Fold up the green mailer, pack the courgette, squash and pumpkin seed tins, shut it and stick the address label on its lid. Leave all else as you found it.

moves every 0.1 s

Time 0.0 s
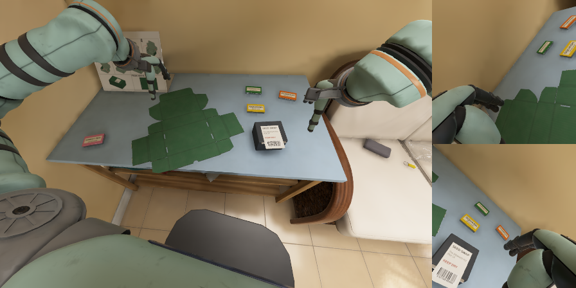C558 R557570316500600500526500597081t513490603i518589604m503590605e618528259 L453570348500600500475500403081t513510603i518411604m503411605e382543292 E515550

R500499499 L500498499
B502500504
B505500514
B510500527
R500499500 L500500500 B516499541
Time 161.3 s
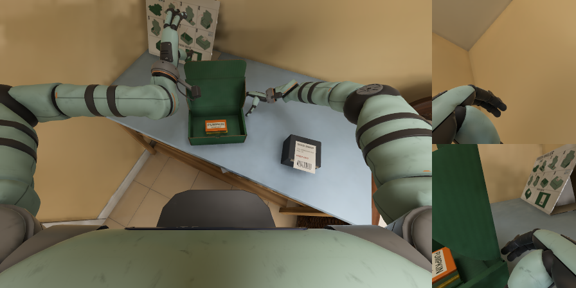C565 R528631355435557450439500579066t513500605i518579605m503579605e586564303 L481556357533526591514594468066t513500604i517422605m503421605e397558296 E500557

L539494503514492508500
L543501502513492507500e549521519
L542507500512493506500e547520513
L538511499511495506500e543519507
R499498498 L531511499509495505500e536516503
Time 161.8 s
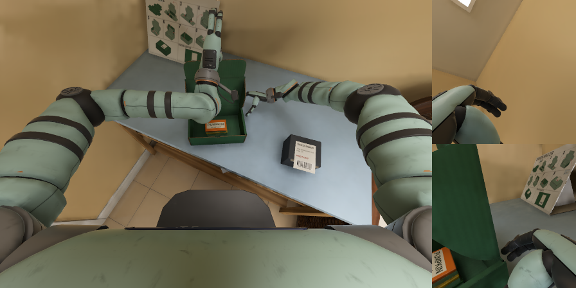C565 R528631355435557450439500579066t513500605i518579605m503579605e586564302 L503557358517506598504600493066t513500604i517422605m503421605e422569304 E500557

L525510499507496504500
L516505499504498503500
L505501499
hold
hold
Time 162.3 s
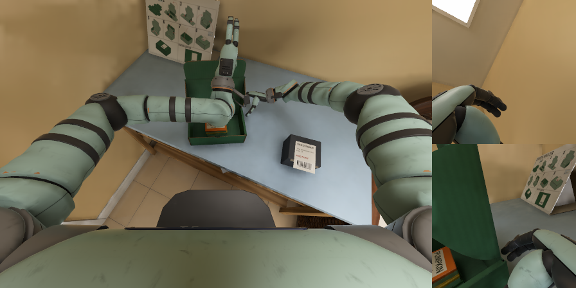C565 R528631355435557450439500579066t513500605i518579605m503579605e586564302 L510560359512500599500600500066t513500604i517422605m503421605e431573305 E500557

hold
hold
hold
R498498498 L498498498
hold
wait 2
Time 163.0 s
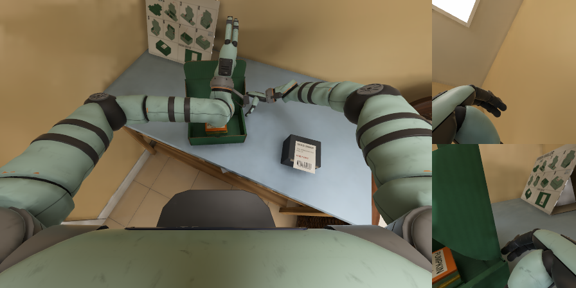C565 R527631355435557450439500579066t513500605i518579605m503579605e586564302 L510560359513500599500600500066t513500604i517422605m503421605e431573305 E500557

R498498497 L500502498
R496498495500499499500 L500505498501499500500
R495497494 L500506497501498500500
R496498495501499500500 L499505496
R497498496 L500503493
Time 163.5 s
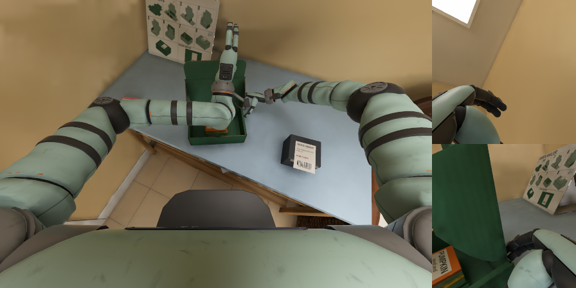C565 R526631353436558449438500579066t513500605i518579605m503579605e586563302 L510563358511499599500600501065t513499604i517422605m503421605e432576304 E500557

R498498497500499500500 L500501489
L500500487
L500501486t500503500
L500502484t501504500e501506497
L500503484t501505500e501506497
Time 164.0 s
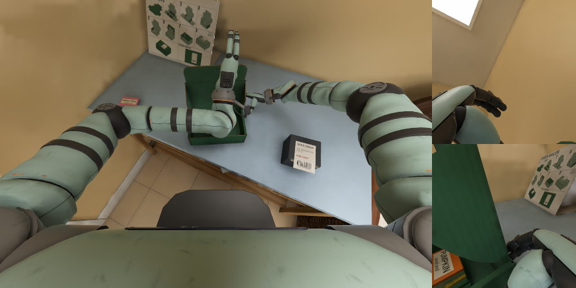C565 R526631353436558449437500578066t513500605i518579605m503579605e586563303 L511564351511500599500600500062t512496605i517422605m503421605e431579302 E500557

L500504485t501506499e501508496
L501505485t501508499e502510495
L501507486t501509499e502510494
L500509487t501512499e502510494
L500512489t501514498e502511494
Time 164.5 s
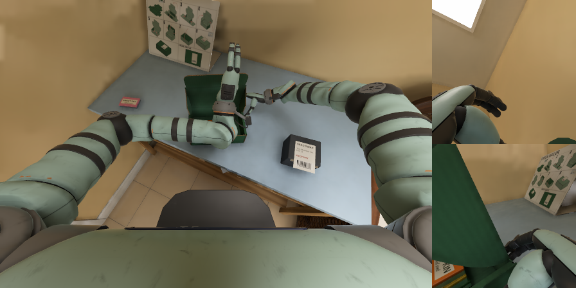C565 R526631353436558449437500578066t513500605i518579605m503579605e586563303 L511567344511499599500600501057t512491605i517422605m503421605e431584300 E500557

R500499500 L500516492t501518498e502511494
L500519494t501522497e502511493
L500521497t501529497e503510493
L500516500499499500500t502535495e502507496
Lt502531494
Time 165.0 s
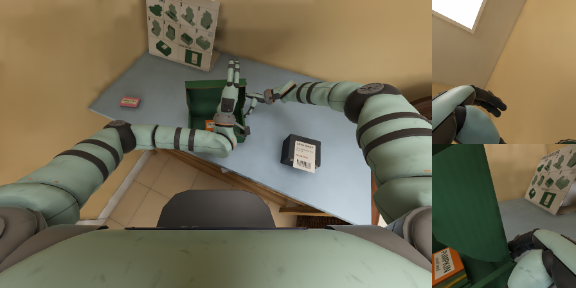C565 R526631353436558449437500578066t513500605i518579605m503579605e586564303 L511575340511500599500600500067t512501605i517422605m503421605e432589297 E500557

Lt502520494
Lt501511496
L499499498t500504498
Lt500499499
Lt499496500
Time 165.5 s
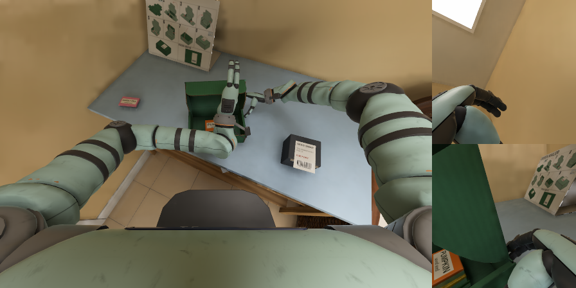C565 R526631353436558449437500578066t513500605i518579605m503579605e586563303 L511575340510500599500600500079t514513601i517422605m503421605e432589296 E500557

Lt501495500
Lt501496500
hold
L499500500497500500500t499493501i500506500m500505500
L500504501490500501500t499491502
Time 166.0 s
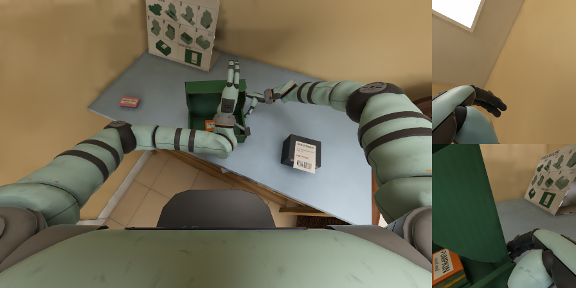C565 R526631353436558449437500578066t513500605i518579605m503579605e586563303 L511575340510502599499600498068t514503603i517423605m503422605e432589296 E500557

L500507502485500501500t499491502i500506500m500505500
L500507503483500502500t499494501i500504500m500505500
L500507502482500502500t500497500
L500506500482500502500t500496500i500505500e500495503
L500506499483500502500t500501500i500501500e501495504
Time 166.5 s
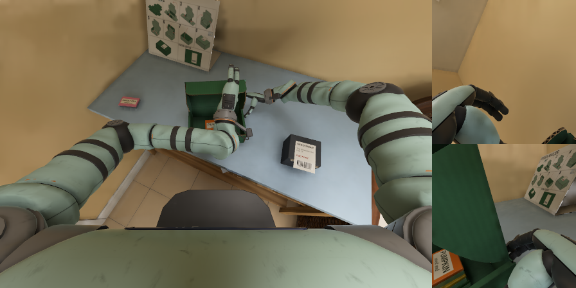C565 R526631353436558449437500578066t513500605i518579605m503579605e586563303 L512581341510534594496594466046t513488604i517430605m503430605e432588297 E500557

L500505499483500502500t500503500e502496503
L500504498482500502500t500506500e503497502
L500505498482499501500t500507500e504496502
L501507496482500501500t499507500
L501509495483500502500t499507500
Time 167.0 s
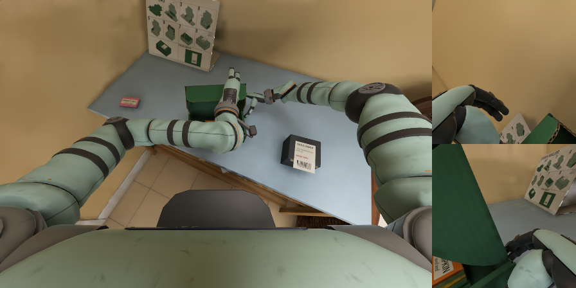C565 R526631353436558449437500578066t513500605i518579605m503579605e586563303 L512586340508564577493577437046t513488604i517431605m503430605e433587298 E500557

L500510494483500502500t499507500
L500511494482500502500t499507500
L500512493482500502500
L501514492483500502500t499506500
L501516492483500502500t498505500
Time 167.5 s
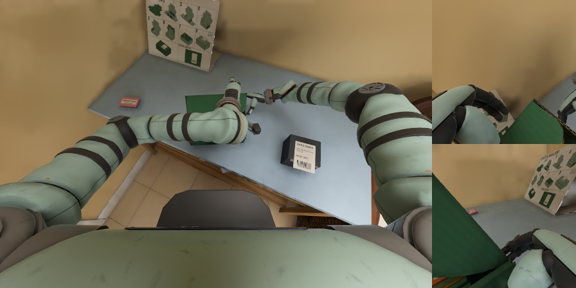C565 R526631353436558449437500578066t513500605i518579605m503579605e586563303 L513594336505586551491551415050t513493604i517431605m503430605e436586298 E500557

L500518492482500502500
L500520493483500502500t499501500
L500522494485500501500
L499522495486500501500t499498500
L499521496489500501500t499496500
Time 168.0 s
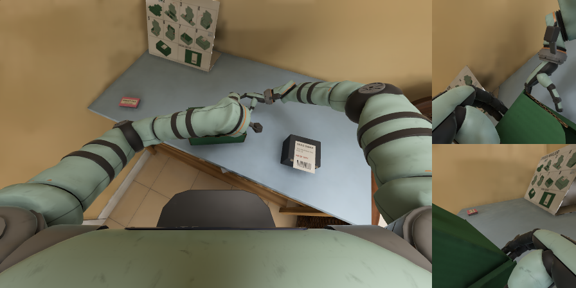C565 R526631353436558449437500578066t513500605i518579605m503579605e586563303 L513606331502598521490521403054t513497604i517431605m503430605e438590296 E500557

L499517497492500501500t499495501
Ri500499500 L499508498t499497501
Lt500489500i500506500m500502500
Ri500498500
hold
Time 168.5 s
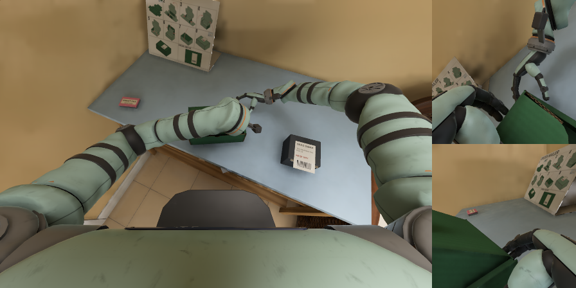C565 R526631353436558449437500578066t513500605i518580605m503579605e586563303 L513611330501599514490514402053t513496604i517431605m503431605e439592295 E500557

Lt500491500
Lt500492500m500501500
Ri500498501
L499501501502500500500
Ri500497501 L499506501505499499500
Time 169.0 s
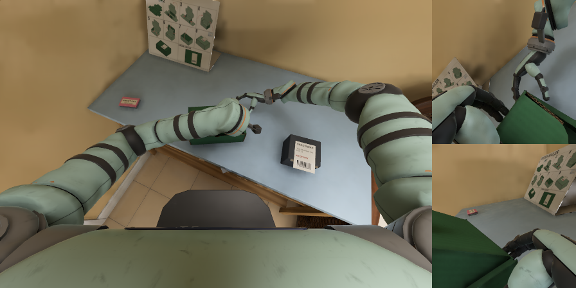C565 R526631353436558449437500578066t513500605i518580605m503579605e586563303 L513611330501599515489515402051t513495604i517431605m503431605e439592295 E500557

L499509500507499499500
L499510500508500499500
L498512501509500499500t500491500i500502500
Ri501496500 L498513500510500499500
L499514497511500499500
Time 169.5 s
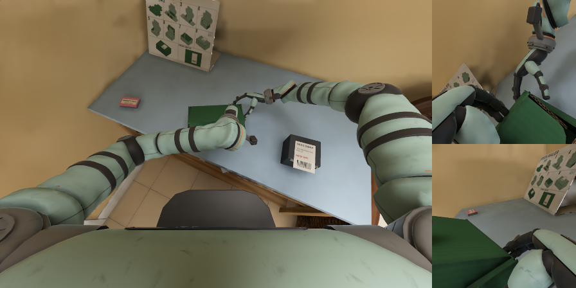C565 R526631354436558449438500578066t513500605i517580605m503579605e586563303 L513617330503595531491531405051t512496604i517433605m503432605e437598290 E500557

Ri501495500 L499514494512500499500
L499511494511500499500
hold
L499501499502500500500
Ri500495501
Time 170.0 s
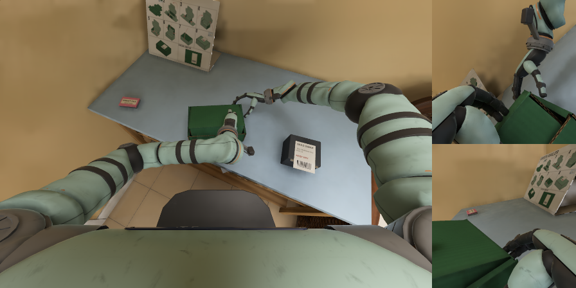C565 R526631353436558449438500578066t513500605i518580605m503579605e586563303 L513621328504591542491542410051t512495604i517432605m503431605e435602285 E500557

hold
Lt500493500
Ri501494501 L500498499496500500500t500496500i500501500
L500498498488500501500t500501500i500499500m500499500
L500499497484501502500
L500501497483501502500t500503500i500498500m500498500
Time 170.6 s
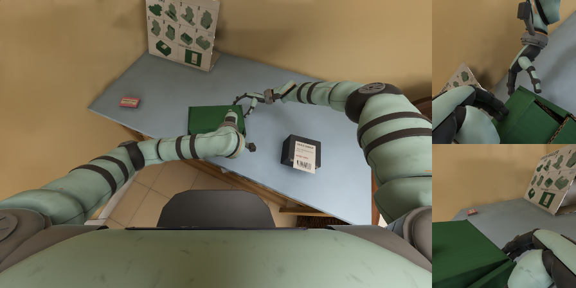C565 R526631353436558449438500578065t513500605i518577606m503579605e586563303 L513621328503595531490531405051t512495604i517432605m503430605e436600287 E500557

L500503497482500502500t500503500i500497500m500498500
Ri500498500 L500505497482500502500t500504500i500496500m500496500
Ri500499500 L500507498485500501500t500505500i500490500m500491500
L500507499489500501500t500502500i500490500m500491500
Ri499500500 L500505499494500501500i500495500m500491500
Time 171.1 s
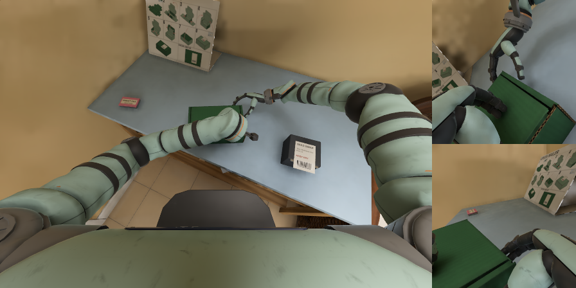C565 R526631353436558449438500578064t513500605i518576606m503579605e586563303 L514625325500600499489498401066t512501604i517422605m503423605e440598289 E500557

Ri500501500 L499501499498500500500
L499499499
Ri500501499 Lm501498501
hold
Ri500501500e495498503 Lm501500501
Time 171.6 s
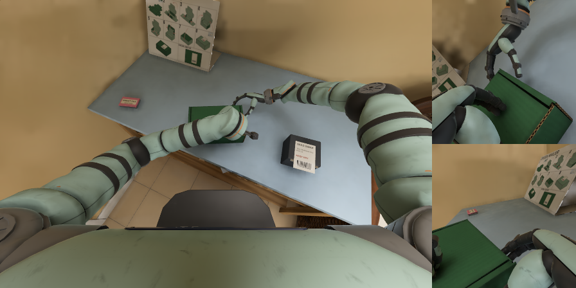C565 R526631353436558449437500578065t513500605i518577605m503579605e586563303 L514626325499600497490497401068t512500604i517421605m504419605e440599289 E500557

Re492495505
Ri500501500e490494506 Lm500501500
R500497500i500497500m500498500e490493505 L500498499t500497500i500503500
R510489504t500506500i500492500m500492500e496491503 L500485497t500492500i500509500m500507500
R523480507t500510500i500487500m500488500e505489500 L500468495t500488500i500513500m500512500
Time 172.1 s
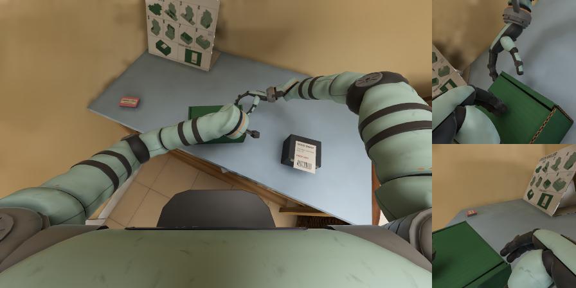C565 R529628354436558449438500578058t513503605i518573605m503574605e583558305 L514621325500600497489497401058t512495604i517427605m504423605e440597290 E500557

R529477501502502498500t500510500i500488500m500488500e519481495 L499460493t500488500i500513500m500512500
R531480492505505497500t500509500i500495500m500490500e531473489 L499461493t500489500i500511500m500512500
R531483480508509496500t500509500i500495500m500495500 L500474495t500497500i500505500m500511500
R529487470510511494500t500501500i500497500m500499500 L500490498t500497500i500503500m500505500
R528488466511511493500t501514497i500487498m501495499 Lt500497500m500504500
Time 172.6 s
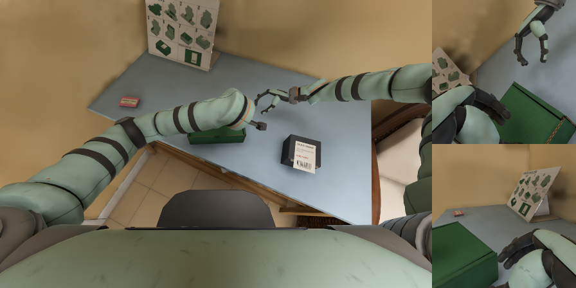C565 R546620346435569468450493586035t513514605i518562605m503563605e603543295 L514609323500600497489497401033t512485605i517439605m504438605e440587298 E500557

R527489464511511493500t500502500i500499500m500498500
R527491463511512493500t500511498i500494499m500496499 Lt501494499i500504499m500503499
R527492463511512493500t499497501i500505501m500501501 Lt500499500i500501500m500501500
R524492465510511494500
R521493468509510495500 Lm500499500
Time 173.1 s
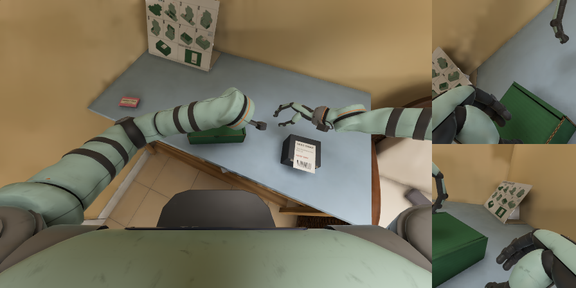C565 R560616329440580498469479593029t512519605i518560605m504561606e626540266 L514609323500600497489497401028t513481604i517441605m504440605e440587298 E500557

R519495472508509495500e518508452
R515496476507507496500
R511496479506506497500e508508465 Le501502499
R510496480506505497500e505500473 Le502502499
R511496479507506497500e502486482
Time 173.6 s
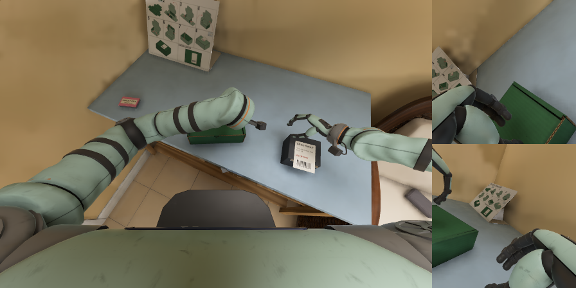C565 R569614317448584516479469593031t512518605i518561605m504561606e633541244 L514609323499600497489497401029t513482605i517441605m504440605e440588298 E500557

R516495472509509495500e499475484
R522495465511512494500e497469485
R524495461512513493500
R524496460513513493500
R523497460513513493500 L499498499
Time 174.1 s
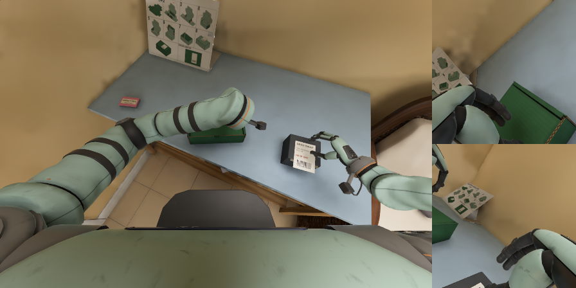C565 R583612298465582545496451587031t512518605i518561605m504561606e631526237 L514609323500600497489497401029t513482605i517441605m504440605e440588298 E500557

R522498460512512493500
R518501459512512493500
R511505461513513493500
R498511472513513493500
R486516483513512493500
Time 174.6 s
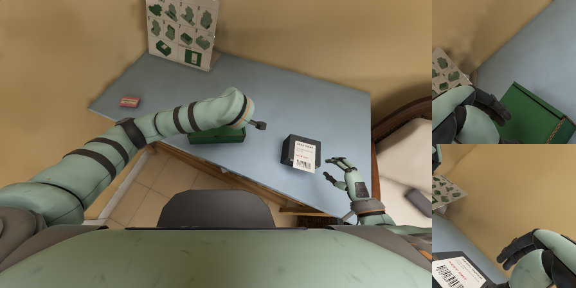C565 R589615281490572568508432573031t512518605i518561605m504561606e633536232 L514609323500600497489497401029t513482605i517441605m504440605e440588298 E500557

R480517489513512493500
R478517492512513493500
R478517493512513493500
R478516493512513493500
R479516493511513493500
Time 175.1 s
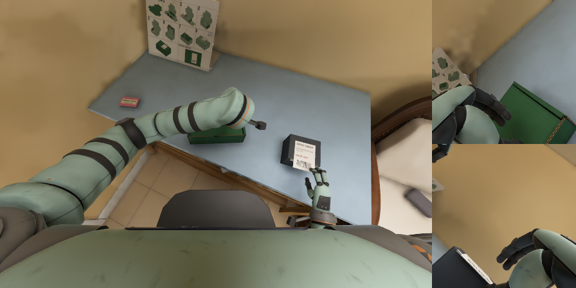C565 R579625278518554582514416552031t512518605i518561605m504561606e627574215 L514609323500600497489497401029t513482605i517441605m504440605e440588298 E500557

R481514494510511494500
R488508496506506496500
hold
hold
hold
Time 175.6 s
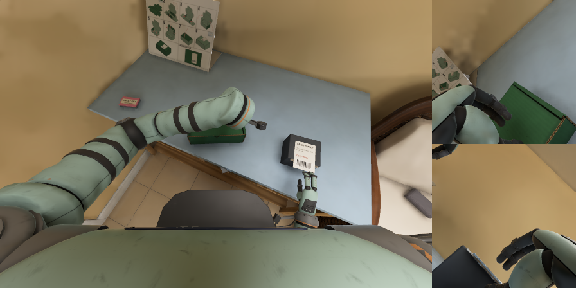C565 R575628277527547584513411545031t512518605i518561605m504561606e618587207 L514609324499600497489497401029t513482605i517441605m504440605e440588298 E500557

hold
hold
L498498500
L499498504502500499500e498498501
L499496510506499498500e496498501
L498494517509498497500e495500500
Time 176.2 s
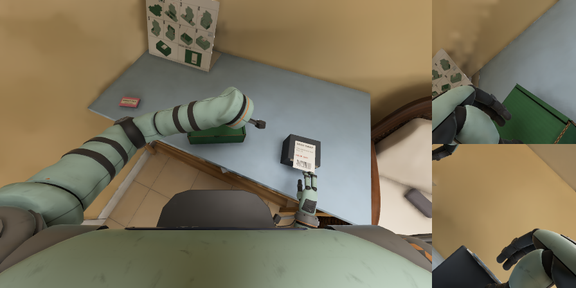C565 R575628277527547584513412545031t512518605i518561605m504561606e619587207 L514608326501600501490501400029t513482605i517441605m504440605e440587299 E500557

L498491523512498495500e493501500
L498487528516498493500e491501500
L497484533519499492500e488501499
L497480535522500491500e486501498
L497476535524502489500e485501497
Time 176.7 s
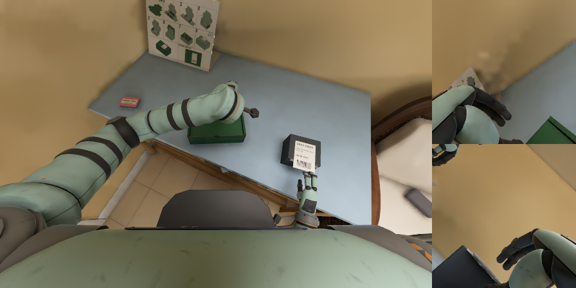C565 R575628277527547584513412545031t512518605i518561605m504561606e619587207 L513601344513594531495532406029t512482605i517441605m504440605e434587298 E500557

L498472534526504488500e483502497
L499469530527507488500e482501497
L500468524526511489500e481501496
L502468517525515490500e480501496
L504470509524519491500e480500496
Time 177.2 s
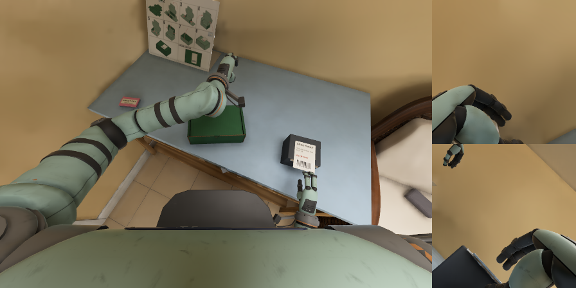C565 R575628277527547584513412545031t512518605i518561605m504561606e619587207 L515584360538565565492573432029t512482605i517441605m504440605e425586297 E500557

L505473502522522492500e480498495
L506478494519526495500e480497495
L505486488515528499500e481496496
L501496483511529504500e481496496
L496506481508529510500e481494495
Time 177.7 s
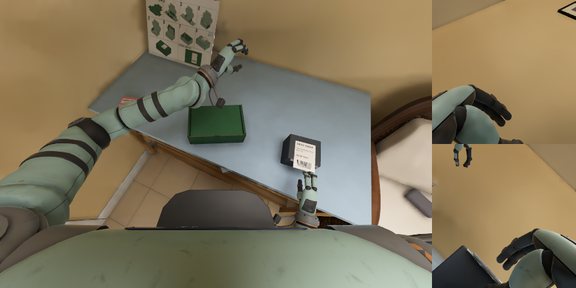C565 R575628277527547584513412545031t512518605i518561605m504561606e619587207 L519574357571543555471590467029t512482605i517441605m504440605e414584295 E500557

L490515480505528515500
L483522482502526519500e482492496
L475528484499523522500e483492496
L468533487497519526500e484490497
L462534489495515527500e485489497
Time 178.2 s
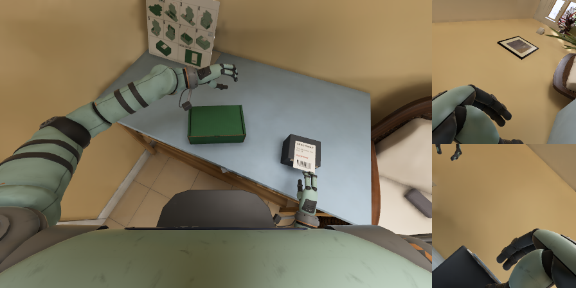C565 R575628277527547584513412545031t512518605i518561605m504561606e619587207 L508589347568569523430571491029t512482605i517441605m504440605e404579293 E500557

L456534493494511528500e486489497
L452531495494509528500e487489497
L451527497493506527500e489489498
L452522498494503526500e490490498
L455517498495502523500e492491498
